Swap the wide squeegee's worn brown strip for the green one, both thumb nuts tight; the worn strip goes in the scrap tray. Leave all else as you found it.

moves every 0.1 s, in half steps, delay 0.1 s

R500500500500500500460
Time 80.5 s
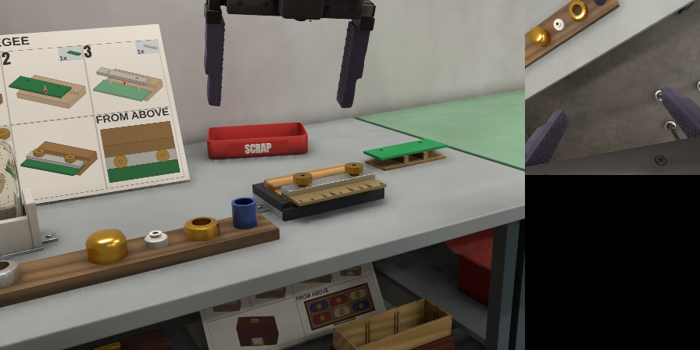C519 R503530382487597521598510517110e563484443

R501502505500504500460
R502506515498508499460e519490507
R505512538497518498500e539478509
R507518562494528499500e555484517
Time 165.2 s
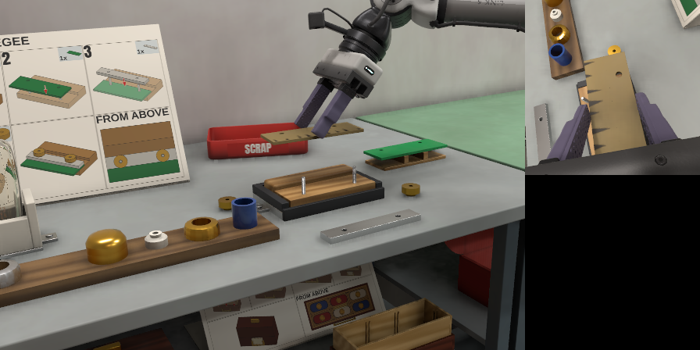C519 R513559473441578478466501594054e632522449

R448500611502524501500
R448502611502526501500
R448500611502526501500
R449500609502526501500
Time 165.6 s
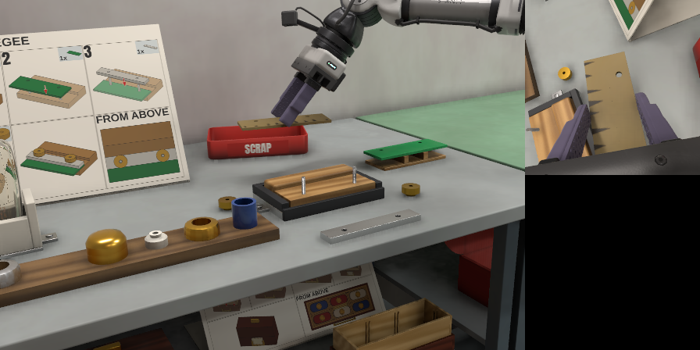C519 R502559497438577489484501599054e614519454

R449500609502524501500
R450506608500524500500
R453510602500524500500
R468526574503518499500
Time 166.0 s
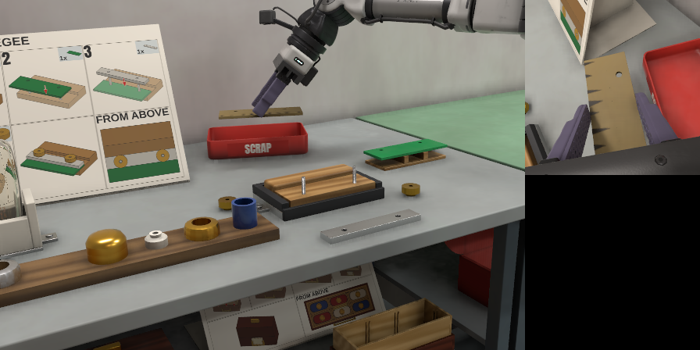C519 R493560515437577497498502600054e599517455

R483538541
R495534516503504499500
R499520506
hold
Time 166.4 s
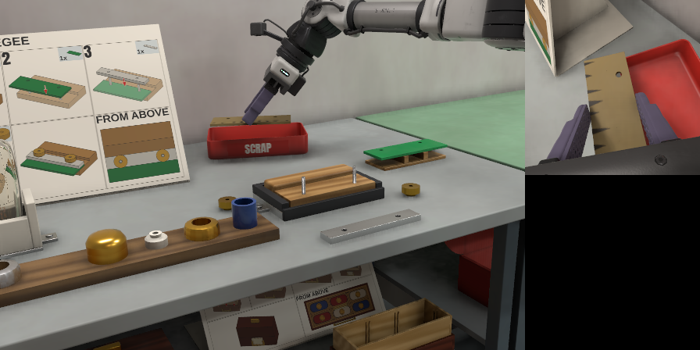C519 R490565523437577502504500600054e586518453

hold
hold
B501500500
B510498500
B524494500
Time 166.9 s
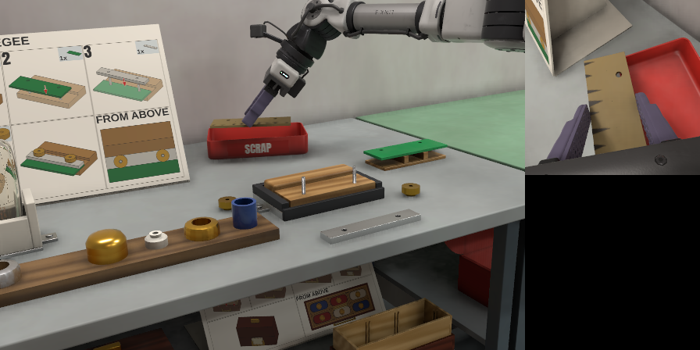C519 R489566523437578503504500600054e585519453

B539490500
B546488500
B543489500
B529493501
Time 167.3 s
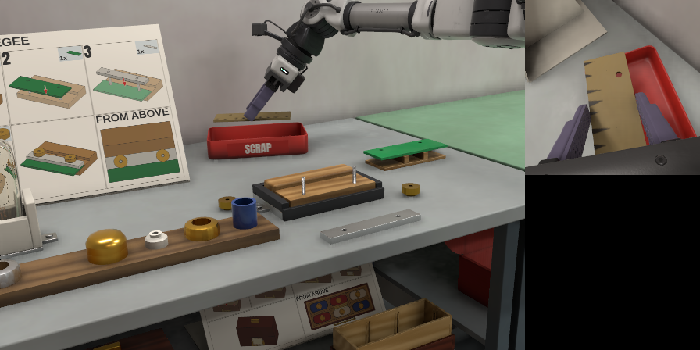C519 R490566539437578502504500600054e586519466

hold
hold
hold
hold
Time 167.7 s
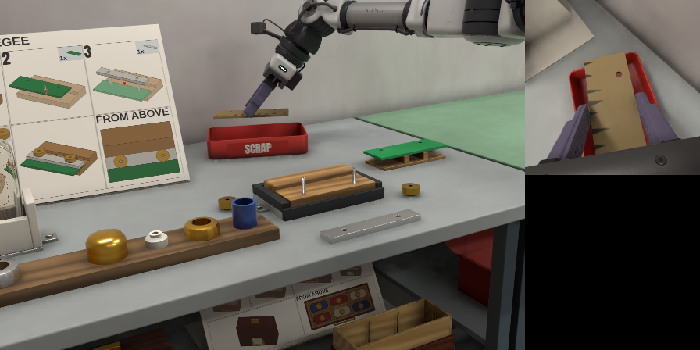C519 R489566543437578502504500600054e585519474

hold
hold
hold
R500510500
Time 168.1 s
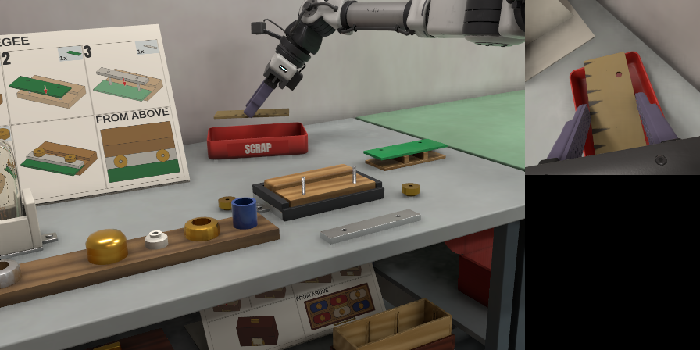C519 R489566543437578502504500600054e586519474

R502526501
R502550501
R502566501
R502570501
